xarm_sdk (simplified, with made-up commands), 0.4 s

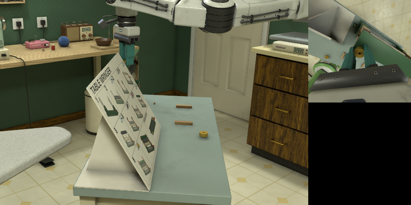R 855 314 224, 0 0 -100, 93 -36 0, 25. Base. Camera 76 1376 517, 50 -80 -32, -84 -53 2
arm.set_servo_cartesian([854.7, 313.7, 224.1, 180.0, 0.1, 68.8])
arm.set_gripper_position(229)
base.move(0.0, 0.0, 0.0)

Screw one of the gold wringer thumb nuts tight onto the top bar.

arm.set_servo_cartesian([854.8, 313.7, 223.6, 180.0, 0.1, 67.9])
arm.set_gripper_position(365)
base.move(0.0, -0.1, 0.0)
